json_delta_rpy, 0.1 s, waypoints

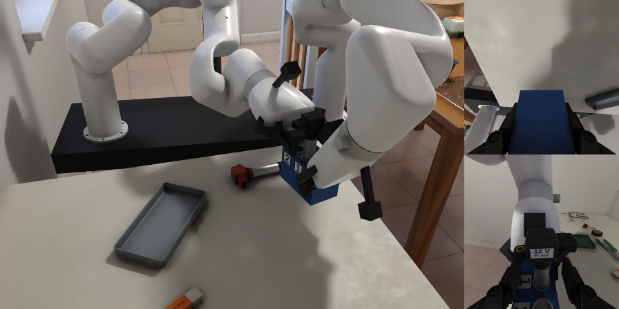R 525 116 173, 94 30 -16, 30 -95 0, 60. L 566 139 108, -47 -17 -87, 33 -94 0, 60. Camera 1133 -90 575, -82 10 -57, 12 99 -1

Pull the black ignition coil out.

{"right": {"position": {"x": -0.3, "y": -0.1, "z": 0.3}, "grip": 0.22}, "left": {"position": {"x": -0.1, "y": -0.1, "z": 1.9}, "rotation": {"roll": 0.1, "pitch": 0.3, "yaw": -0.3}, "grip": 0.56}}
